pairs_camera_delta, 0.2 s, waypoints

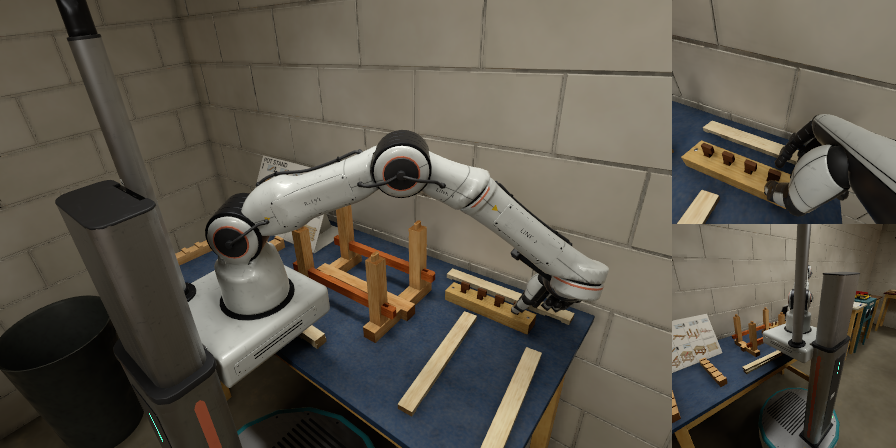R 488 208 1055, -22 68 70, 68 -41 61, 3, tips 30 41 177, 30 90 178, 8 42 121, -13 47 96, -28 47 88. Base. Camera 804, -10 -87 -47

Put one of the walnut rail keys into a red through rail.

position x=+1 y=+7 z=+4 rotation rx=+0.0 ry=+0.1 rz=-0.1 grip=+1 thumb thumb_x=+0 thumb_y=+0 thumb_z=+0 index index_x=+0 index_y=+0 index_z=+0 middle middle_x=+0 middle_y=+2 middle_z=-7 ring ring_x=-1 ring_y=+0 ring_z=-1 little little_x=+1 little_y=+1 little_z=+0 | base forward=+0 left=+0 turn_left=+0.0
